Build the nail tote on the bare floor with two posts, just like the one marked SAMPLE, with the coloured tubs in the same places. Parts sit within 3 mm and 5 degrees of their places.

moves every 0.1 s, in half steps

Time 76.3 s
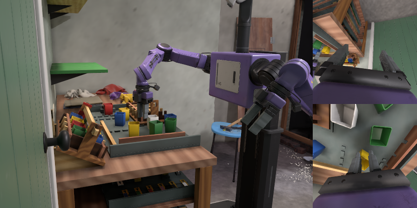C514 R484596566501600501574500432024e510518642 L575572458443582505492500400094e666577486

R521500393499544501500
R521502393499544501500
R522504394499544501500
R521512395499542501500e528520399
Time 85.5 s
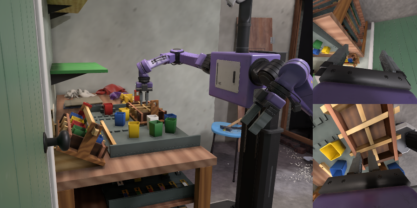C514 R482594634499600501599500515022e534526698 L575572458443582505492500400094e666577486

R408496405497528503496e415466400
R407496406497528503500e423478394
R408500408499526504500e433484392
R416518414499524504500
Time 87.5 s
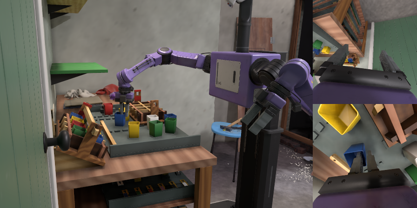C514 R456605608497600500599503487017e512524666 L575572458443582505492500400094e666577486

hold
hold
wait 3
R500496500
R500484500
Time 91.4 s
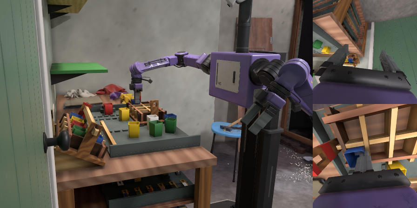C514 R468600669499600502534503406002e543531705 L575572458443582505492500400094e666577486

hold
hold
R500500500
hold
R500500500500500500514
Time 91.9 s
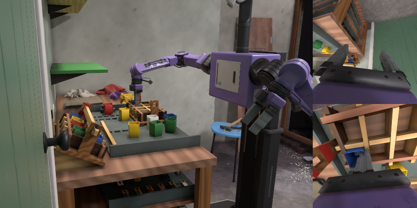C514 R469602669498600502534503406002e543531705 L575572458443582505492500400094e666577486

R500500500500500500508
hold
hold
hold
hold
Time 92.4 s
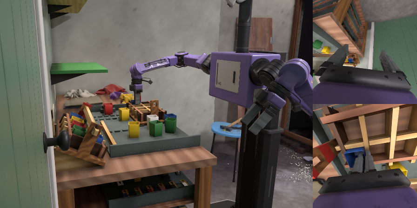C514 R469602669498600502534503406009e543531705 L575572458443582505492500400094e666577486

R500478500
R498456496
R491440474500498500500e487486491
R483446447501496499500
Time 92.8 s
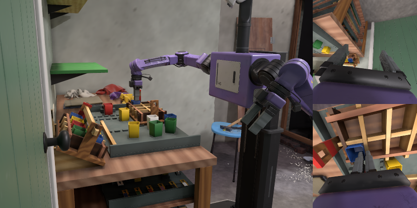C514 R468594667498600502535503406009e543530705 L575571458443582505492500400094e666577486

R473466419501494499500
R466486403501494499508
R464500396500494500500
R465506394500492500500e435468429
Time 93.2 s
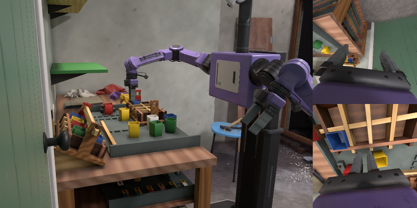C514 R462591650499600503538503408017e532521696 L575572458443582505492500400094e666577486

R466508397499492501500e439474424
R467514399497492500500e443482423
R468530410499494501500e449494425
R474546424500496500500e456510435
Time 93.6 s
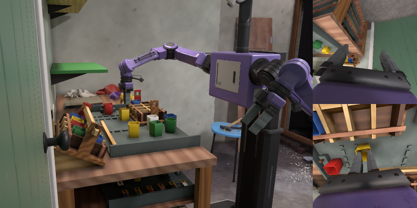C514 R457594634499600503542503409017e521517682 L575572458443582505492500400094e666577486

R483540453
R492522479499498501500
R497506497
hold
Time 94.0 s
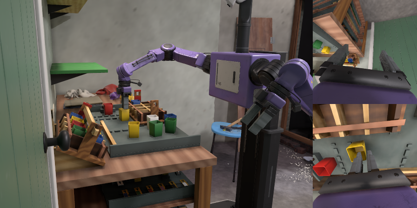C514 R454599628499600503543503410017e518519676 L575572458443582505492500400094e666577486

hold
hold
hold
R501524501
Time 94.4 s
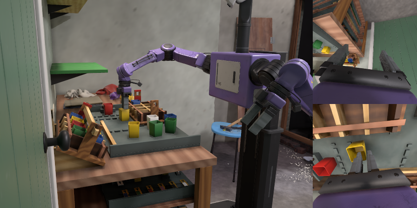C514 R454599628499600503543503410017e518519676 L575572458443582505492500400094e666577486

R503544503
R504544504
R501522501
hold
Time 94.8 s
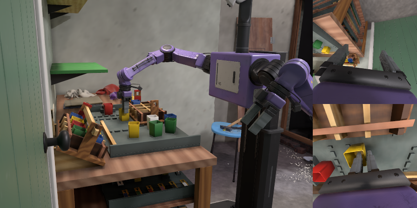C514 R455606628499600503543503410017e517521676 L575572458443582505492500400094e666577486

hold
R500498500500500500482
hold
hold
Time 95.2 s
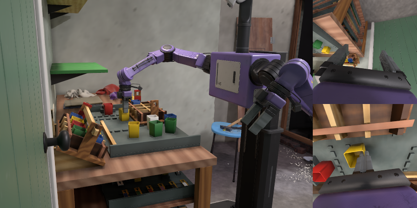C514 R455605628499600503543503410002e517521676 L575572458443582505492500400094e666577486

hold
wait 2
R501488499
R500470500
R503434503
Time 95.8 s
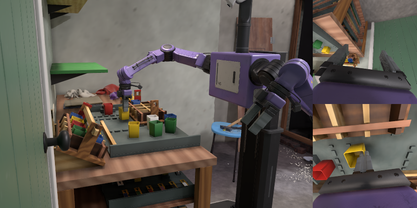C514 R455602628499600503543503410002e517520676 L575572458443582505492500400094e666577486

R509404511500502500500e521470524
R524394530500504500500
R542408556501506499500
R558436579500508497500
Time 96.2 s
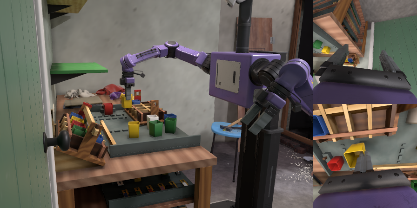C514 R460585634498600503541503409002e523515683 L575572458443582505492500400094e666577486

R571466592500510497500
R572494594500512497500
R567512587501510499500
R547514558503508497500
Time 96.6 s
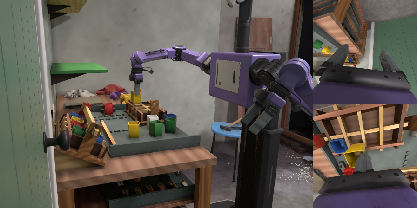C514 R470583648498600502536502407002e537520699 L575571458443582505492500400094e666577486

R524510530
hold
hold
hold
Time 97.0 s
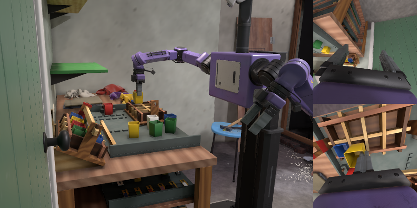C514 R473584652500600503534503406002e540523702 L575572458443582505492500400094e666577486

hold
hold
hold
R503524503499500501500
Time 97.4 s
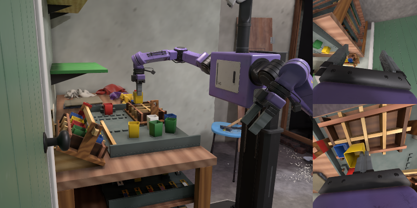C514 R473584652500600503534503406002e540523702 L575572458443582505492500400094e666577486

R506550505
R506574505500500503500
R503578503e494524500
R501568501e497514500
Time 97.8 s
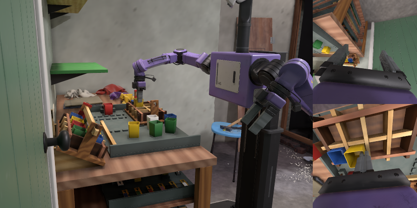C514 R474597653499600503534503406002e540526703 L575571458443582505492500400094e666577486

R500550500e496512499
R500526500e500502500
hold
hold
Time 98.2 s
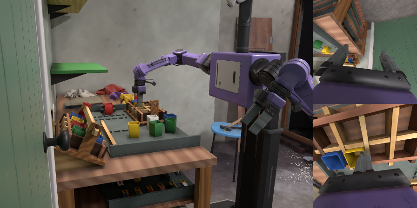C514 R474602653498600503534503406002e539527703 L575572458443582505492500400094e666577486

hold
R500502500500500500515
R500502500500500500508
hold
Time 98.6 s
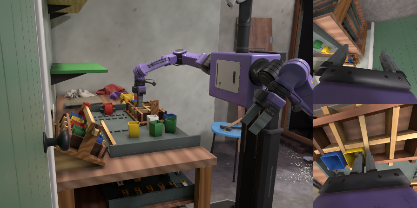C514 R474602653498600503534503406009e539527703 L575572458443582505492500400094e666577486

hold
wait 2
R500476500
R494454500
R468438503498500506500
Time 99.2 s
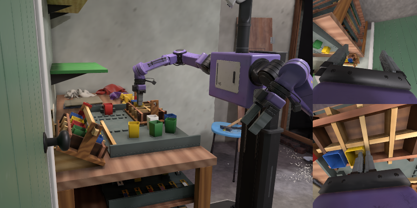C514 R474600653498600503534503406009e540527703 L575572458443582505492500400094e666577486

R435444507495500512500
R403462510493500517500
R386484511493500520508
R376500513493500523500e457486461
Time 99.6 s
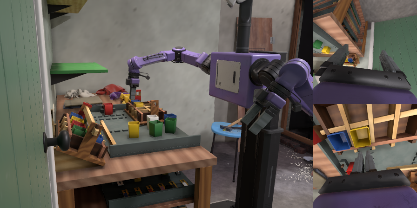C514 R462591654491600500534503406010e535523699 L575572458443582505492500400094e666577486

R373504513492500525500
R373506513492500525500
R376508513492500525500
R389526511493502523500
